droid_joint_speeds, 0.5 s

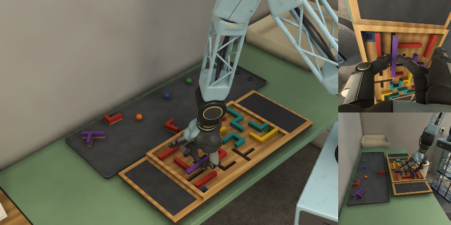R joints -17 29 -12 138 -30 3 57, 539 12 95, 19 -11 -97, 92 -33 22, 8, tips 0 -18 176, 30 108 170, 0 14 179, -30 110 169. Torso joints 547. Base. Camera -21 1083 1231, 42 -67 -61, -88 -48 -7

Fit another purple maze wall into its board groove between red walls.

[-0.10, 0.11, -0.09, -0.02, 0.02, -0.06, 0.03, 1.00, 0.000, 0.000, 0.000, 0.000, 0.000, 0.000, 0.000, 0.000, 0.000, 0.000, 0.000, 0.000, 0.000, 0.000, 0.000, 0.000]
